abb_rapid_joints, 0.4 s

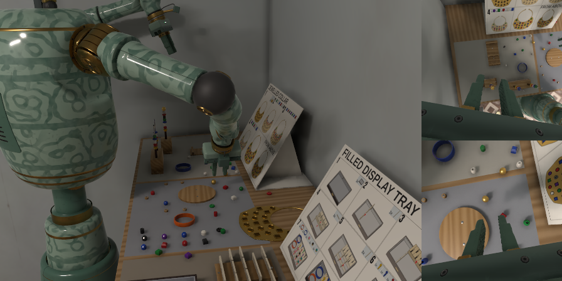R joints 42 74 -78 113 -119 38 -26, 367 -296 73, 29 40 -87, 81 -58 0, 23. L joints 99 33 -79 81 -113 99 -41, 556 124 408, 19 -34 -92, -86 -50 0, 26. Torso joints 454. Base. Camera -505 -1140 591, 67 67 -32, 70 -71 -4
T_ROB_R: MoveAbsJ [41.9,74.3,-78.0,112.7,-119.1,38.0,-26.4], vmax, fine, tool0;
T_ROB_R: g_MoveTo 23.3;
T_ROB_L: MoveAbsJ [99.5,32.5,-79.2,80.8,-112.8,99.4,-40.7], vmax, fine, tool0;
T_ROB_L: g_MoveTo 26.4;
Set_torso [454.2];
Set_base [0.0,0.0,0.0];

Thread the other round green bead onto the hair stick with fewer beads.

T_ROB_R: MoveAbsJ [44.0,68.8,-76.9,94.8,-100.0,39.2,-49.7], vmax, fine, tool0;
T_ROB_L: MoveAbsJ [99.5,32.6,-79.2,80.8,-112.8,99.4,-40.7], vmax, fine, tool0;
